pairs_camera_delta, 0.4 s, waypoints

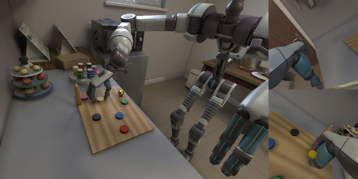R -194 47 760, -10 84 53, -87 18 -45, 40, tips 22 29 153, 30 89 155, 6 91 154. L 223 117 293, -10 84 53, 78 -26 56, 119, tips 22 14 152, 30 -130 154, 6 -130 154. Base. Camera 1311, 10 -84 -53

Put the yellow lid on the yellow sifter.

R: position x=+0 y=+0 z=+0 rotation rx=-0.2 ry=+0.2 rz=+0.0 grip=-5 thumb thumb_x=+0 thumb_y=+2 thumb_z=+0 index index_x=+0 index_y=-2 index_z=+0 middle middle_x=+0 middle_y=-2 middle_z=+0 | L: position x=+0 y=+0 z=+0 | base forward=+0 left=+0 turn_left=+0.0
